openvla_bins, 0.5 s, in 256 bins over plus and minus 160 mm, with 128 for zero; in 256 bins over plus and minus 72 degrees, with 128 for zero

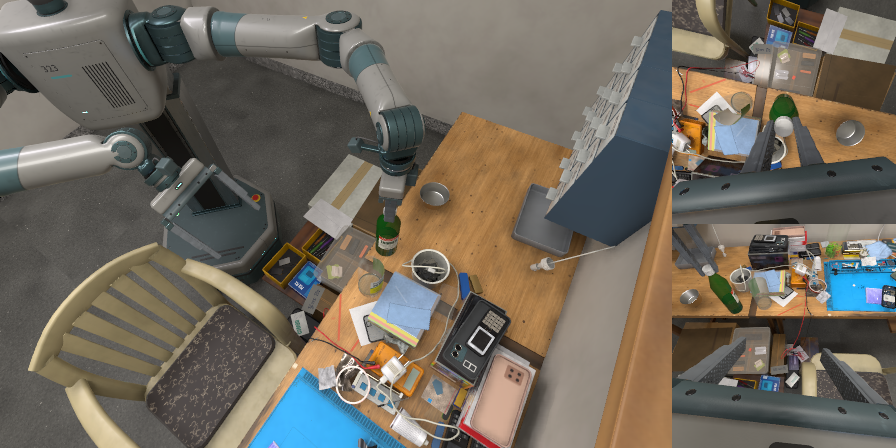R -229 12 764, 64 60 49, -58 79 -22, 128. L 131 -33 810, 7 52 85, 23 -84 49, 31. Camera 884, -7 -51 -86

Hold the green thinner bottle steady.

168 127 154 116 131 111 255 128 127 128 132 154 172 40
